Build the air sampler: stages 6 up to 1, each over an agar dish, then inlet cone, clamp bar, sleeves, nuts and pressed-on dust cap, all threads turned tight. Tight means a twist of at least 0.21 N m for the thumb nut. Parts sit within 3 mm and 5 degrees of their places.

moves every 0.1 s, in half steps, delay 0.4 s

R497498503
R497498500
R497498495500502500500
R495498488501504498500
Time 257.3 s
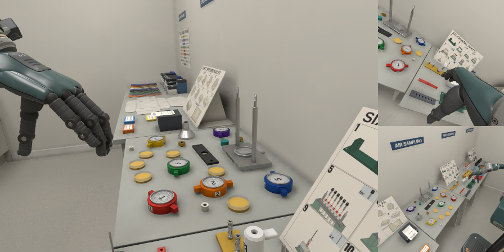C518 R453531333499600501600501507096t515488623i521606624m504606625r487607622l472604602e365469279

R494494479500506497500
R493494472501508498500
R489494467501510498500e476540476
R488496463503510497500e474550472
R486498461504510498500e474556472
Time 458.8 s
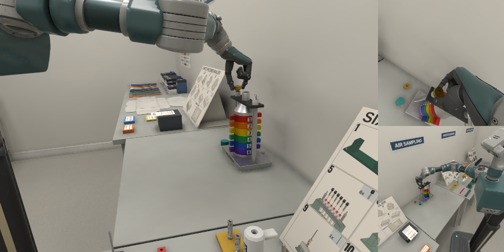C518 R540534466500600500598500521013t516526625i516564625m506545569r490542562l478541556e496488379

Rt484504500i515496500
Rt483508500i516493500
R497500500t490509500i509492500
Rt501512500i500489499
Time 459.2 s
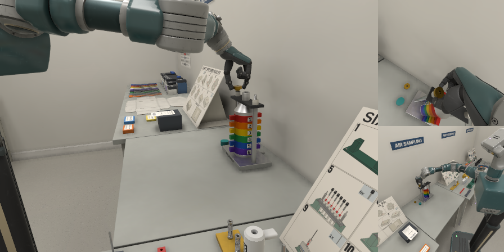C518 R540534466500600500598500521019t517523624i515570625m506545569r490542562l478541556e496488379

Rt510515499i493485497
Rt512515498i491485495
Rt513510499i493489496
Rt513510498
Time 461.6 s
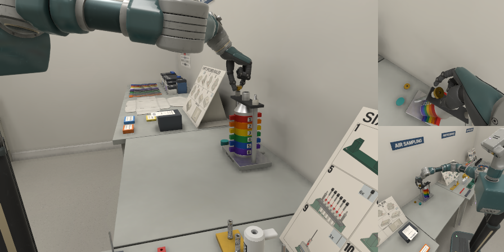C518 R540535466500600500598500521008t499531624i533562625m506545569r490542562l478541556e496488379

Rt513511497i492490495
Rt514512496i492490494
Rt515514496i493489495
Rt514516495i493488495
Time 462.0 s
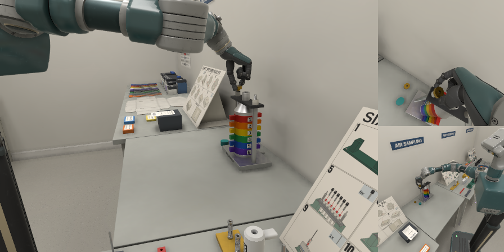C518 R540535466500600499598500520005t503532625i530559625m506545569r490542562l478541556e496488379

Rt513517495
hold
Rt504501499i497501500
Rt503498499i498505500
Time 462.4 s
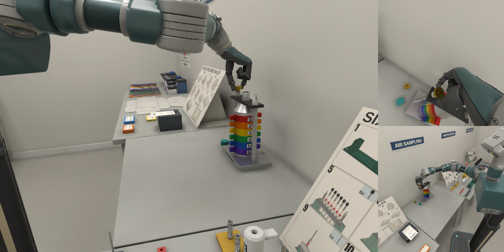C518 R540535466500600499598500521011t508528625i523563625m506545569r490542562l478541556e496488379

Rt501497499i498505500
Rt497498500i504504500
Rt489500500i511500500
Rt483505500i516495500
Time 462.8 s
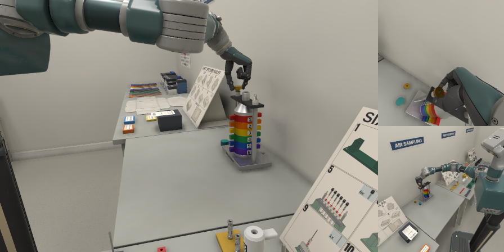C518 R540535466500600499598500521014t517526625i516565625m506545569r490542562l478541556e496488379

Rt484508500i515492500
Rt492510500i507491500
Rt503512499i498488498
Rt511515498i492485496
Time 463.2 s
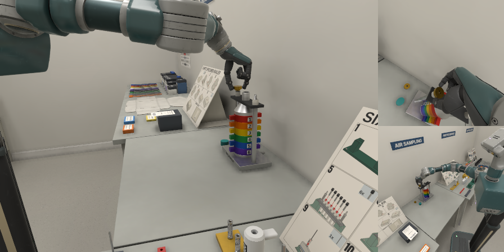C518 R540535466500600500598500521019t514523624i519570625m506545569r490542562l478541556e496488379

Rt514511499i492488496
hold
Rt513510499i493490496
Rt513512497i493490495
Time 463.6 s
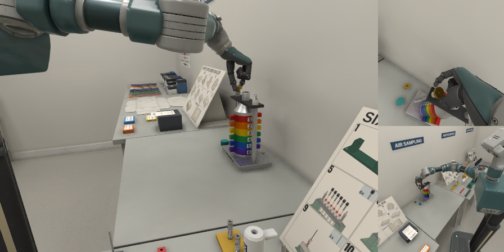C518 R540535466500600499598500521006t500532625i532560625m506545569r490542562l478541556e496488379

Rt514513496i493489495
Rt514514496i493489495
Rt513515495i493488495
Rt513516495i494487495
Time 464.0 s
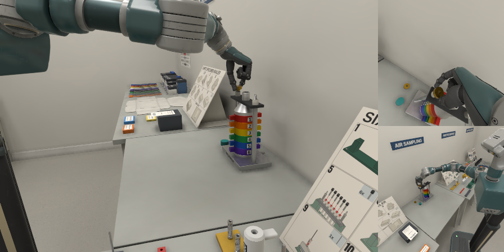C518 R540535466500600500598500521007t503531625i529560625m506545569r490542562l478541556e496488379

Ri496486495
Rt505501499i496501500
Rt503499499i498504500
Rt502497499i499506500
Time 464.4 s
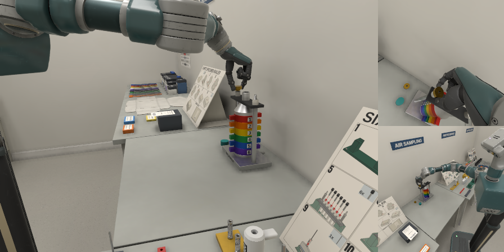C518 R540535466500600499598500521012t510527625i522564625m506545569r490542562l478541556e496488379

Rt499497500i501504500
Rt492499500i508502500
Rt485503500i514497500
Rt483508500i516493500
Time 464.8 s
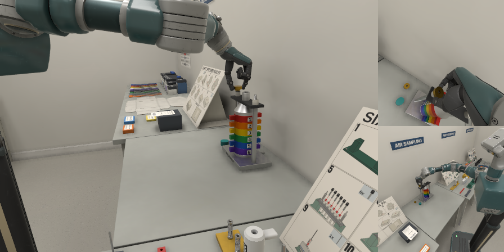C518 R540535466500600500598500521015t517525625i515566625m506545569r490542562l478541556e496488379

Rt489509500i511492500
Rt499511500i502490499
Rt508514499i494486497
Rt512516498i491485495
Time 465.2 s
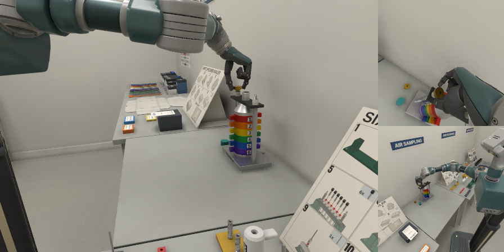C518 R540535466500600500598500521019t510523624i523569625m506545569r490542562l478541556e496488379

Rt513511499i493489497
Rt513510498i493490496
Rt514510497i493490495
R497500500t514512497i493489495
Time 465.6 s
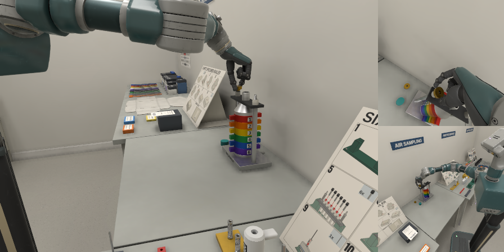C518 R540535466500600499598500521005t501532625i531559625m506545569r490542562l478541556e496488379

Rt514513496i492489495
Rt514515495
Rt514516495i493487495
Ri495486495
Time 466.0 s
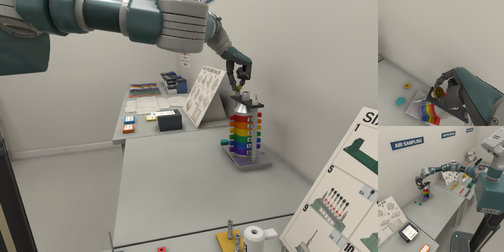C518 R540535466500600500598500521007t504530625i528560625m506545569r490542562l478541556e496488379

Rt510518495
Rt504500499i497502500
Rt502497499i498505500
Rt500497499i499505500
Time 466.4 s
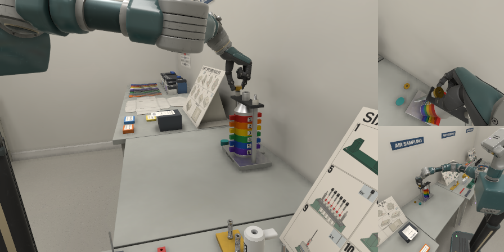C518 R540535466500600500598500521013t511527625i521564625m506545569r490542562l478541556e496488379

Rt495498500i505503500
Rt487501500i512499500
Rt483506500i517494500
Rt485508500i514492500
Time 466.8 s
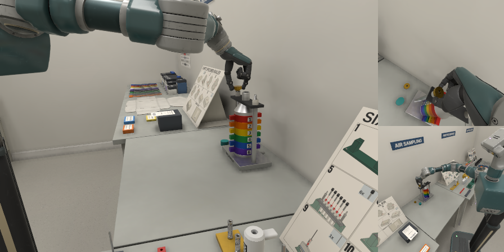C518 R540535466500600500598500521015t517525625i515566625m506545569r490542562l478541556e496488379

Rt495510500i506491499
Rt505513499i496488497
Rt511516498i491485496
Rt513511499
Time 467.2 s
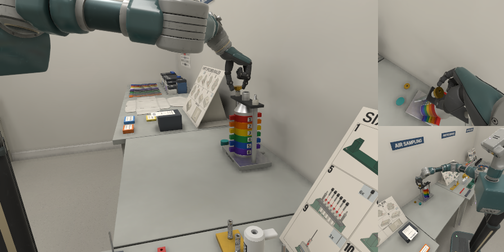C518 R540535466500600500598500521017t506524624i526568625m506545569r490542562l478541556e496488379

Rt513509499i493489497
Rt514510498i493490495
Rt514511497i493489495
Rt513512496i492489494
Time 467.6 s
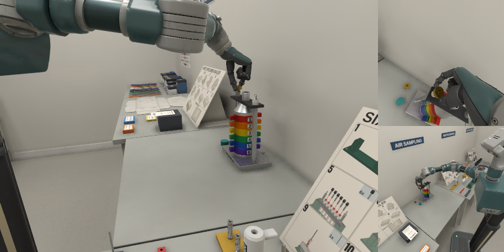C518 R540535466500600500598500521003t501533624i531559624m506545569r490542562l478541556e496488379

Rt513514495i493488495
Rt513515495i493488495
Rt512517495i495486495
hold
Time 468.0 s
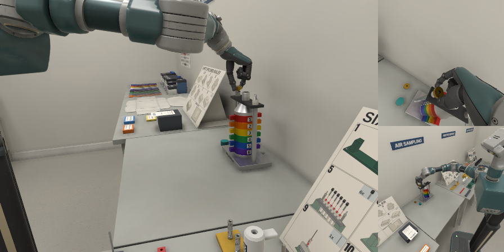C518 R540535466500600500598500521008t505530625i527561625m506545569r490542562l478541556e496488379

Rt504501499i497501500
Rt502498499i498504500
Rt501496499i498506500
Rt498497500i502504500
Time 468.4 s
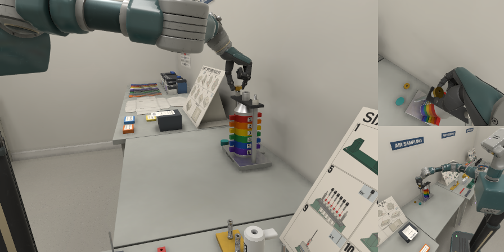C518 R540535466500600499598500521013t514527625i518564625m506545569r490542562l478541556e496488379

Rt490499500i509501500
Rt484504500i516496500
Rt483508500i516492500
Rt490510500i509491500
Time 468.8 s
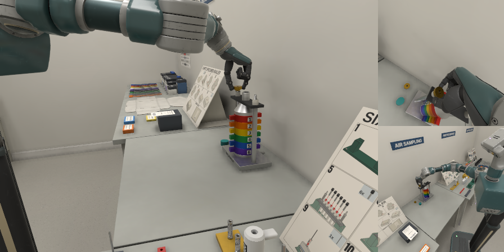C518 R540535466500600500598500521017t518524624i515568625m506545569r490542562l478541556e496488379

Rt501512500i500489499
Rt510515498i493486496
Rt512515498i491486495
Rt514510499i493489496
